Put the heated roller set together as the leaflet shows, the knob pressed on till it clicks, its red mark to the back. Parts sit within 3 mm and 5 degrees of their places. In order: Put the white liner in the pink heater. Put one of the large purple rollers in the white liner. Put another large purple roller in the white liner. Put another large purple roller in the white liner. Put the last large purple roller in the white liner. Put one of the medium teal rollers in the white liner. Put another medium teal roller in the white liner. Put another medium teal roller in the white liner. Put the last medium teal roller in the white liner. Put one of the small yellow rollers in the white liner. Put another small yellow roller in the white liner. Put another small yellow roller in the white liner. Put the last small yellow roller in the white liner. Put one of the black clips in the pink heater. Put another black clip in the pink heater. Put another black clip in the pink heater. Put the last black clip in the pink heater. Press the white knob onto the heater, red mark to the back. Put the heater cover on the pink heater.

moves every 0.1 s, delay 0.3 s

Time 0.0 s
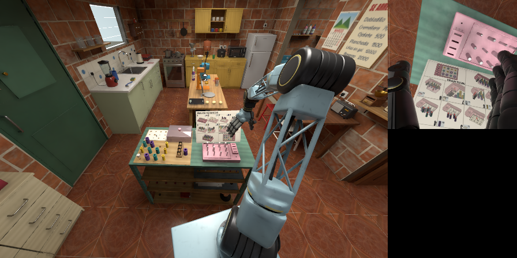C540 R589658433500600500404500473152t500408676i530590678m500590678r470590678e577527336 E485541

hold
B505500500
B518500500
B532500500
B539500500
B536500500
B523500500
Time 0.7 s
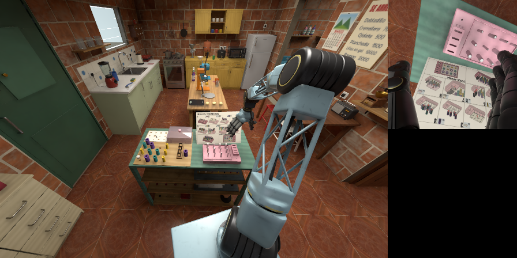C540 R589658434500600500404500473152t500408676i530590678m500590678r470590678e577527335 E485541

hold
hold
hold
hold
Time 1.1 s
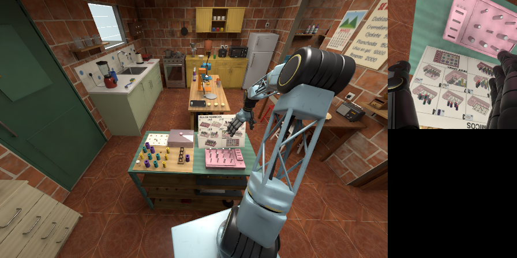C541 R589658433500600499404500473152t500408676i530590678m500590678r470590678e577527335 E485541

hold
hold
hold
Ri500505498r500505498
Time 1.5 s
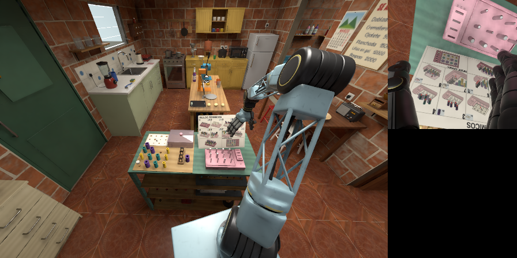C540 R589658433500600500404500473152t500408676i530590678m500590678r470590678e577527336 E485541

Ri500516492r500516492
Ri500522488r500522488
Ri500522486r500522486
Ri500516489r500516489
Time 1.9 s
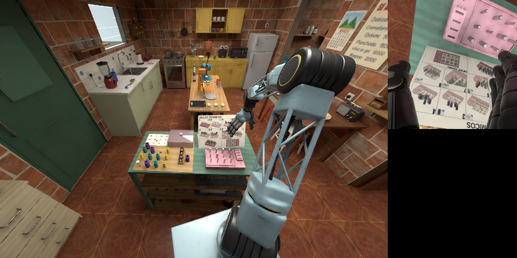C540 R589658433500600500404500473152t500408676i530593677m500590678r470593677e577527336 E485541

Ri500512491r500512491
Ri500508494r500508494
Ri500505496r500505496
R499500500t500502500m500499500
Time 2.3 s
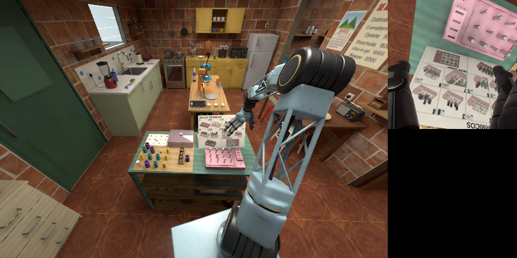C540 R589658433500600500404500473152t500407676i530618662m500590678r470618662e577527336 E485541

R492502500500502500500t500505500i500501499m500495500r500501499
R482504501500506500500t500508500m500492500
R470506503500510500500t500509500m500491500
R459508503500512501500t500510500m500490500
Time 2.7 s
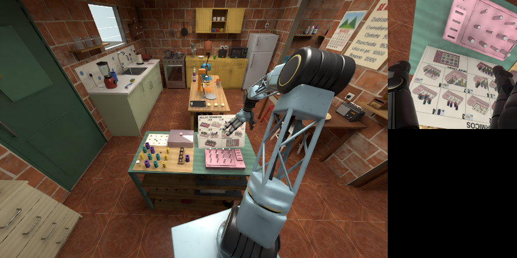C540 R588658433500600500404500473152t500409676i530624657m500589678r470624657e577527336 E485541

R452510503500514501500t500509499m500490499
R449511504500515501500t500508499m500490499
R447511504500516501500t500506500m500490500
R446511504500516501500t500506500m500490500
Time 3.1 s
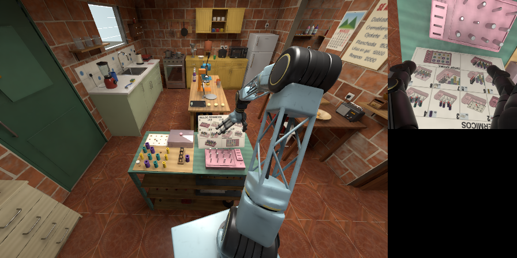C540 R574662434499600500401499489133t500420676i530624657m500576679r470624657e571527338 E485541

R447511504500516501500t500507500m500489500
R447511504501516501500t500508500m500489500
R447511504501516501500t500508500m500489500
R447511503501516501500t500509500m500489500
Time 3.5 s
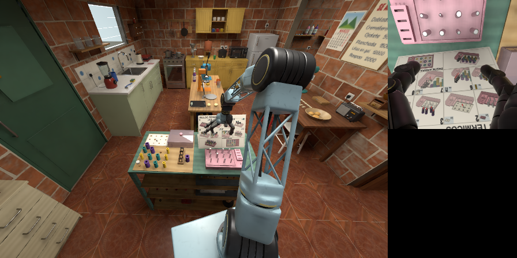C540 R551666436498600500401498514113t500428676i530624657m500564678r470624657e561527343 E485541

R447511504501516501500t500509500m500488500
R448511505501516502500t500509500m500488500
R447511506501516502500t500509500m500488500
R448511507501516501500t500509500m500489500
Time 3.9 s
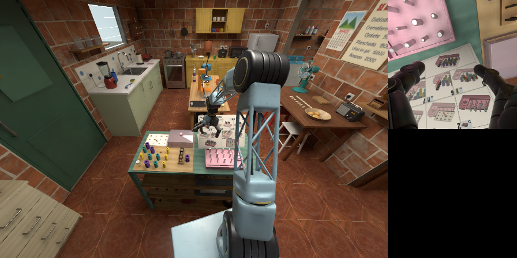C540 R527672437497600501408497539090t500437676i530624657m500550678r470624657e548529347 E485541

R447511508501516501500t500509500m500489500
R448511509501515501500t500510500m500488500
R448511510501515501500t500511500m500488500
R448511511501516501500t500511500m500495500
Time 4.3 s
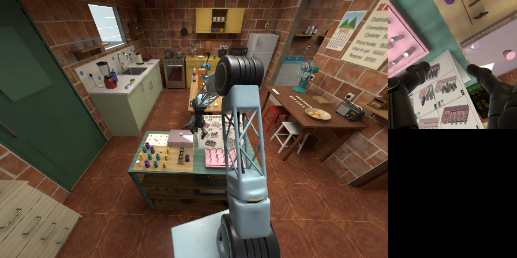C540 R504676440496600503421495561066t500447676i530624657m500536678r470624657e535533352 E485541

R448511512501516501500t500512500m500495500
R449511513501516501500t500512500m500496500
R449511513502516501500t500512500
R449511514502516500500t500512499
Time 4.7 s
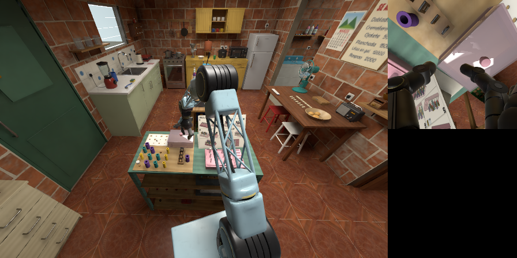C540 R481681445496600504438494578043t500459676i530624657m500525678r470624657e520540356 E485541

R449511514502516500500t500506498i500499501m500490497r500499501
R449511514502516501500t500502500i500501500m500499500r500501500
R449511514502516501500t500503500m500502500
R449511514502516500500t500506499i500498502m500495498r500498502
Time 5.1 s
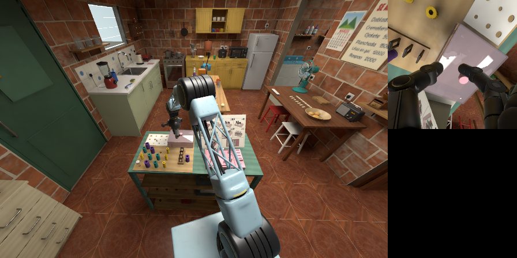C540 R459686451497600506460493591025t500472676i530624657m500521678r470624657e503550360 E485541

R448512514502516500500t500514495i500495505m500481492r500495505
R450511514502515501500t500501500i500500499m500503501r500500499
R456510512502513501500i500502498r500502498
R463509510501511501500
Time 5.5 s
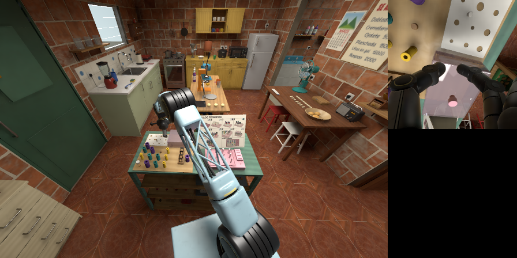C540 R436691457499600508484492598016t500477675i530624658m500516676r470624658e486564362 E485541

R476511507501508500500
R488513504501504500500t500499501
R496509501
R499502500501500501500
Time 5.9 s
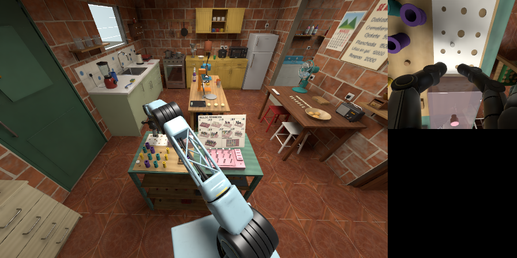C540 R418696462501600509503491600020t500477675i530625657m500520678r470625657e474581364 E485541

hold
hold
R498507501
R496515502
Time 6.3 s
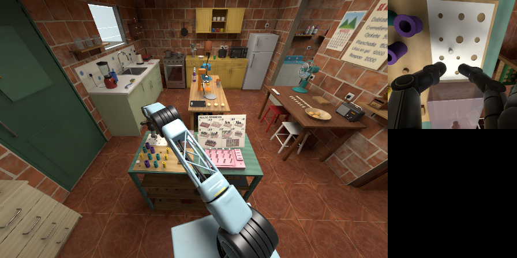C540 R416699462501599510506490599021t500476676i530625657m500521678r470625657e471586364 E485541

R494521502500499500500
R494523501
R496521500
R498519500
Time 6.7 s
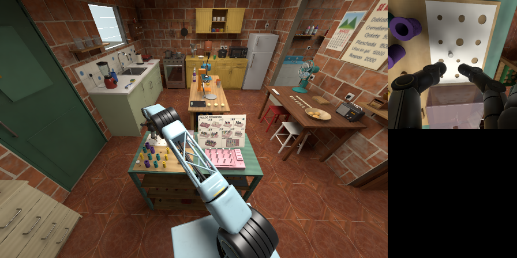C540 R415703463501599510506490599021t500476676i530625657m500521678r470625657e471588365 E485541

R499515501501499501500
R500513500
R501507500500500500500
R500502500
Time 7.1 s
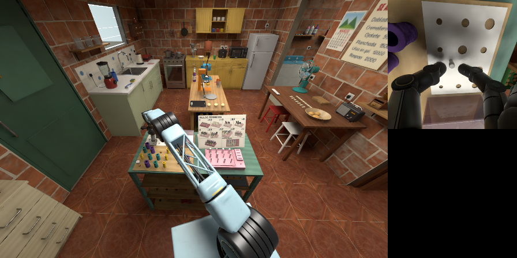C540 R413712463501599510505490599021t500476676i530625657m500521678r470625657e469595367 E485541

hold
hold
Rt500502500m500499500
Rt500505500m500495500
